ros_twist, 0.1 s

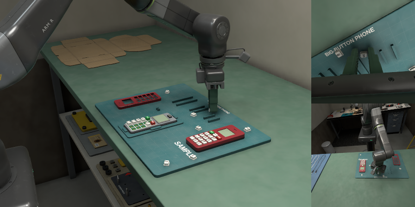R 686 163 25, 0 0 -100, -33 -94 0, 18. Base. Camera 197 -777 507, 29 87 -40, 94 -35 -6

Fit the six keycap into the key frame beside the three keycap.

twist: {linear: {x: 0.000, y: 0.000, z: 0.000}, angular: {x: 0.00, y: 0.00, z: 0.00}}
gripper: {position: 0.012}
cmd_vel: {linear: {x: 0.000, y: 0.000}, angular: {z: 0.00}}
